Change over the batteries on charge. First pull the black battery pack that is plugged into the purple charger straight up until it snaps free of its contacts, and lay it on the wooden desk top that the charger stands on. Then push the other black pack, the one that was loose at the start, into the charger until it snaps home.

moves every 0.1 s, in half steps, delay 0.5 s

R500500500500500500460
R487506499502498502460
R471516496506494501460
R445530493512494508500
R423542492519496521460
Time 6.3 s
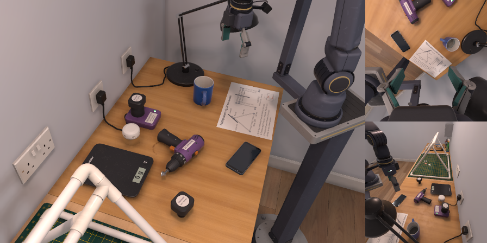C544 R550645483500600500456500590096e599553439

R412550490522496528460
R412554490525498531460
R416558491529498531460
R421558492531496528460
R425560494532492526460
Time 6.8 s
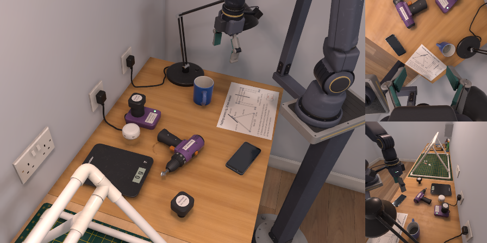C544 R536653481490599511453486587076e592555437

R431562492536490525460
R437560493538488523465
R443558494535486519500
R448556495534484517500e419586437
R454554495534482517500e428596442
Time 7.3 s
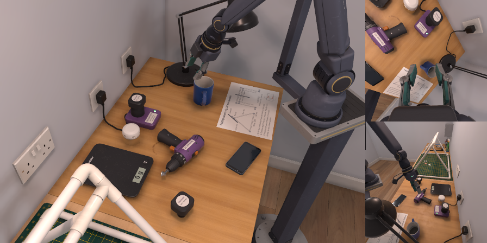C544 R514670479465587536458451576031e574561430

R458554497530482516500
R460556494528482515500
R466552493523484511500
R472544496514486507500
R483530497507492503500
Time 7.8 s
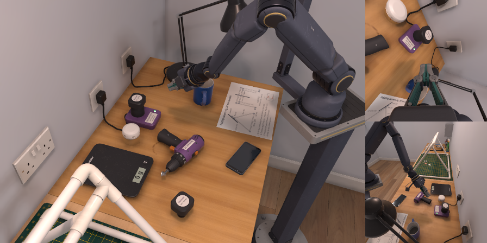C544 R500684477447566553459425552000e550583412

hold
hold
R500502502
R498518509
R496536517
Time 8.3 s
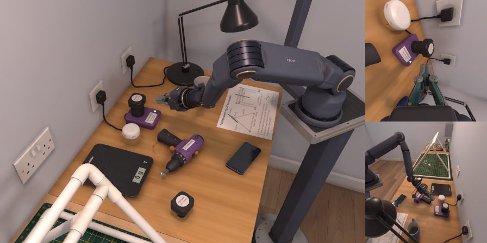C544 R492697476434552555461414534000e540605404

R494558528
R488572537500498500500
R472570549
R458556552
R457538546
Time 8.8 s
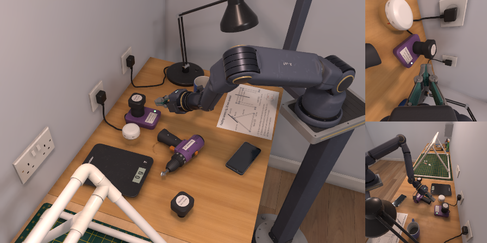C544 R492701478435552555461414533000e538610405

R461522537
R469514527
R477508519
R488504511
hold
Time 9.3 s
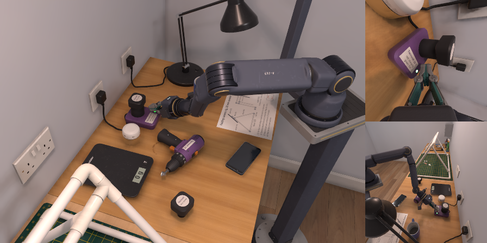C544 R482718491434552555460414533000e531627417

hold
R500498500
hold
hold
R500500500500500500537
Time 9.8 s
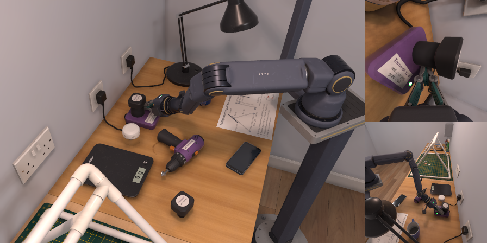C544 R478720494434552555460414533000e530630421

hold
hold
hold
hold
hold
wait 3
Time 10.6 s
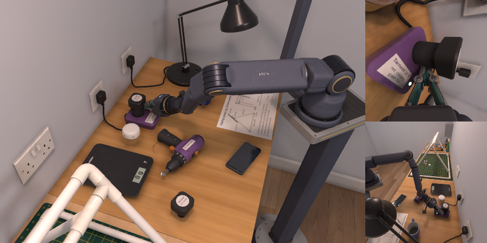C544 R478719494434552555460414533001e530630421

hold
hold
hold
hold
hold
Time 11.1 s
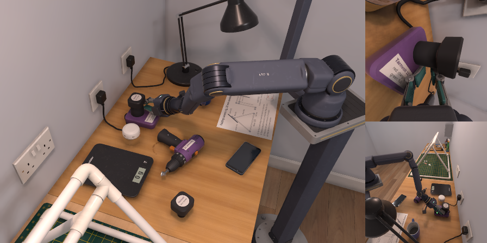C544 R477719494434551555461414533031e530631421

R502502498500500500477
hold
hold
hold
hold
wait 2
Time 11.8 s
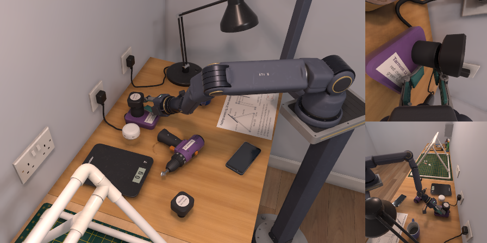C544 R477719494434551555461414532033e530631421

hold
hold
hold
R507498494
R521492481
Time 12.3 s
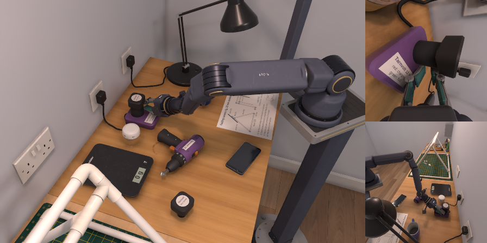C544 R478720494434551555461414533013e530631421

R536482468496504499500
R549472459492510500500
R543466462480520500500
R526464478465536501500
R509462492456546503500
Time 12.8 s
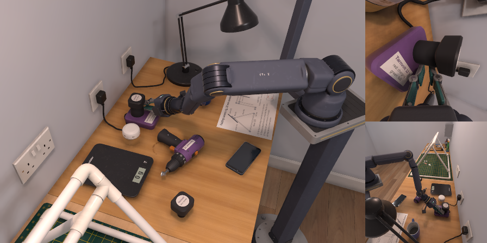C544 R480719492434551555460414533013e531629419

R499462496450546505500
R494460501447544503500
R492458502447542503500
R486458503446538503540
R478462505446534503540
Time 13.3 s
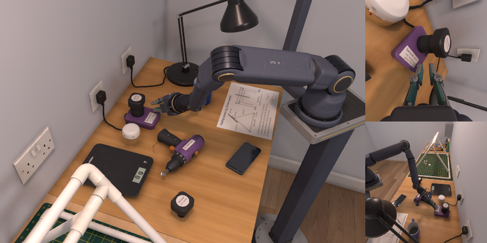C544 R489710485447564555473425561014e534609418

R469470507446530503540
R461480508448524505540
R459488511456518505540
R461498510470510504540
R473502508485504505540e496520528
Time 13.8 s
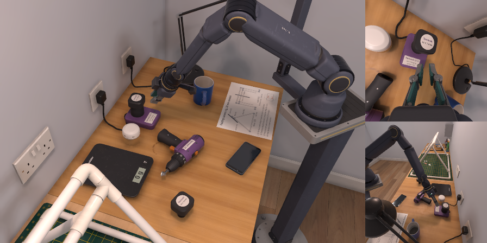C544 R486699485463587534505466594015e542589439

R488502503495502503536
hold
hold
R500502502
hold
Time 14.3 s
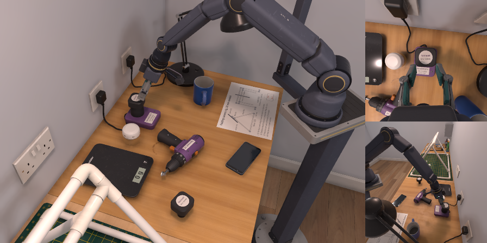C544 R476696487464593508520499598055e544592456

hold
hold
R494514499500502500500
R486532501500504500500
R478548505500504500500
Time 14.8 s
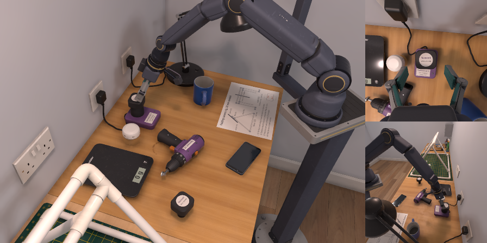C544 R476696487463593508520500598082e544592456

R477554505500504500460
R480546504500502500460
R486532503500500500460
R494516501
hold
R500500500500500502460
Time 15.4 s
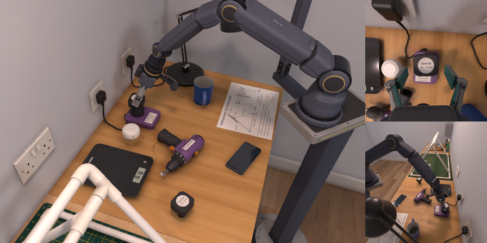C544 R471707488464593509523500597082e539601456

R500498500500500502460
R500498500500500500460
R500500498500500500460
R500500498500500500490
R500500500500500500490
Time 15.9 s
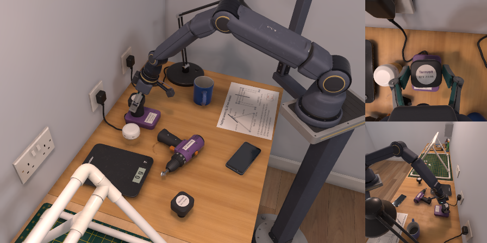C544 R470710488463593509523500597061e537605457

R500500500500500500490
hold
hold
R500486500
R500468500
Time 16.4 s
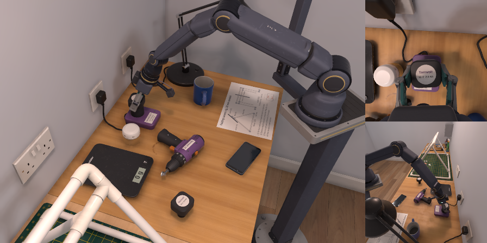C544 R470710488463593509523500597059e537605457

R500448500
R500438500
R500442500
R500458500
R500480500
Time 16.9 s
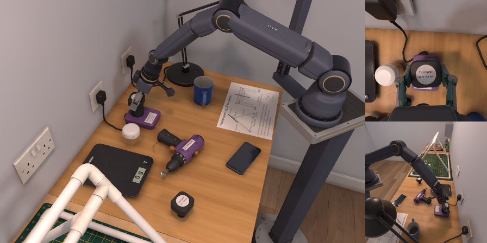C544 R470707488463593509523500597059e538603456

hold
R500498500
hold
R500496500
R505480493
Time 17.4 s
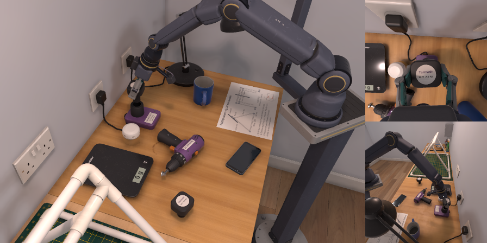C544 R470695488463593509523500597059e541595454

R514464481500502500500
R533464454500506498500
R550474428500508498500
R559486414500508500500
R563496411500510498500
R563500411498510498500
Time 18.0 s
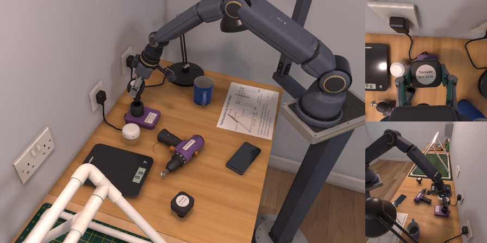C544 R472689485463593509525500597059e543591452

R563500413498510498500
R563502411500510498500
R563502411500510498500
R563500411500510498500
R563500413500510500500
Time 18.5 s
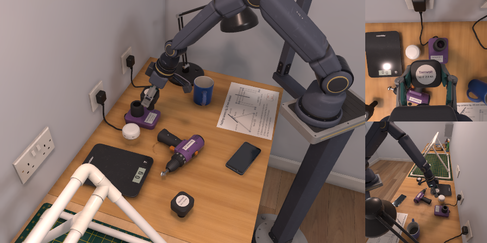C544 R489687462464593512533500594059e552577437

R561502413500510500500
R561510413500510498500
R556530418500510500500
R550552430500510500500
R538576447500510500500
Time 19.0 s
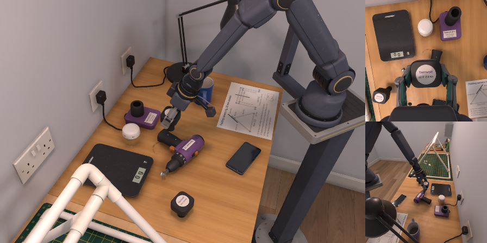C544 R505687440466593515541500591059e562571418

R525592464500508500500
R514592481500506498500
R506582491e431562521
R503558497e448546525
R500534500498500500523e471528516
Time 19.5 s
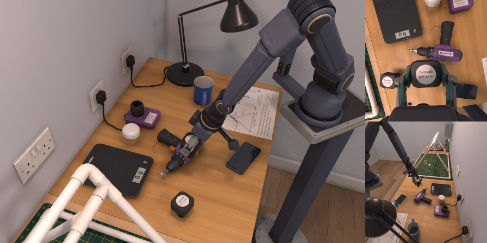C544 R519698420467592519550500587059e564576400

R498514500
hold
R500500500
hold
hold
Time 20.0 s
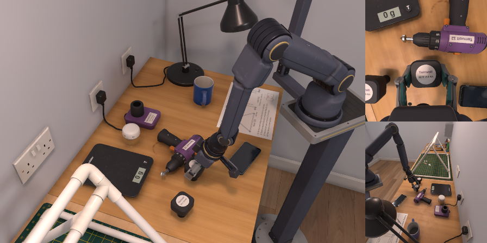C544 R522718417468593520553500585059e549591401

hold
hold
hold
hold
R507480494
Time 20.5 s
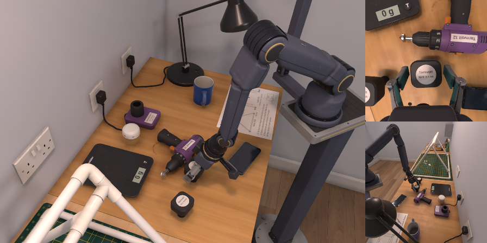C544 R522718417468593520553500585082e549591402

R514458489
R517438476
R516430462502504500500
R504454440500506500500
R487482419498506500500e607542369
R475496409500508500500e603574370
R471500404502508500500e589584397
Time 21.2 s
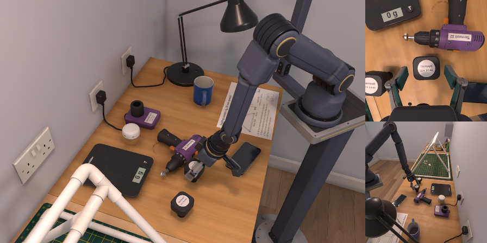C544 R524709415468593520552500585082e557584398

R476504415502506500500e561572432
R482504434e537550461
R488504462e517526482
hold
R500500498
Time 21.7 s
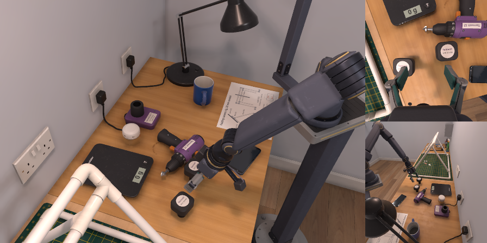C544 R521703393470593522558500581082e585594368

R500500500
hold
R494510499498502500500
R485524497
R478540501500504500500
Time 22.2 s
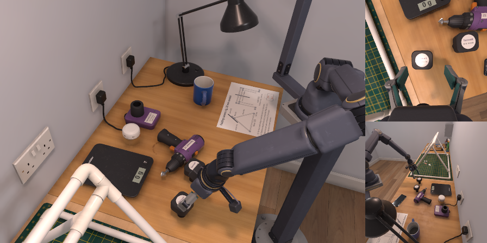C544 R518704384470593523559499581082e591602363

R477552505500502500460
R479550509500502500460
R487538507500500500460
R493522506
R498510502500500500460
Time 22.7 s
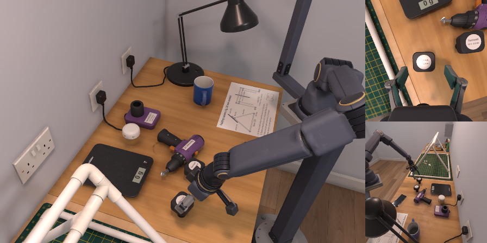C544 R515709384471593523561500579082e587606362

R500502500500500502460
R500498500500500502460
R500498500500500500460
R500498500500500500490
R498498500498500500490
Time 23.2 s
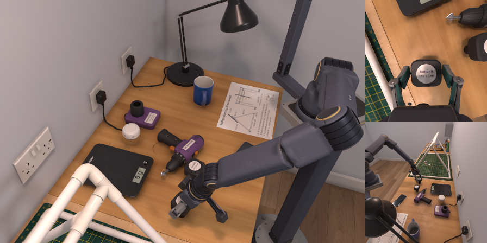C544 R512718385471593523561500579065e581612362

R500500500500500500490
R500500500
R500498500500500500500
hold
hold
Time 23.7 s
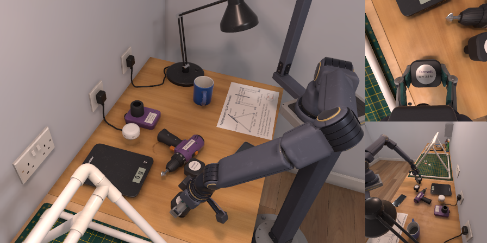C544 R512718385470593523561500579059e581612362

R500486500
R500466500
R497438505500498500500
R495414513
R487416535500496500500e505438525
